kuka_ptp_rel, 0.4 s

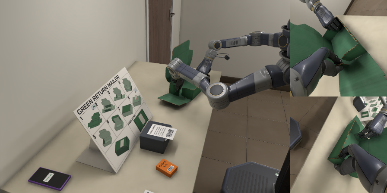R joints 49 74 -92 86 90 -61 -51, 509 -163 24, 13 -17 -98, 15 98 -15, 4, tips 16 34 123, 22 53 122, 6 53 122, -11 47 60, -22 42 51. L joints 22 68 -69 55 92 -68 -77, 610 57 45, 25 -3 -97, 9 100 -1, 0, tips 15 -39 124, 24 -49 125, 7 -52 125, -10 -43 56, -22 -42 51. Torso joints 567. Base. Camera 202 1236 742, 40 -76 -51, -89 -46 -2

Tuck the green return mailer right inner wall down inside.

R: PTP_REL {A1 -0.10, A2 -0.34, A3 -0.52, A4 -0.12, A5 -0.77, A6 0.22, A7 0.14}
R: GRIP(0.0)
R: SET_thumb({thumb_x -0.9, thumb_y -4.5, thumb_z 2.7})
R: SET_index({index_x 0.4, index_y 2.2, index_z 1.0})
R: SET_middle({middle_x 0.2, middle_y 1.9, middle_z 1.7})
R: SET_ring({ring_x -0.1, ring_y -0.2, ring_z -0.9})
L: PTP_REL {A1 -0.01, A2 0.02, A3 -0.01, A4 0.06, A5 -0.03, A6 0.01, A7 0.07}
L: SET_thumb({thumb_x 1.2, thumb_y -0.2, thumb_z -1.0})
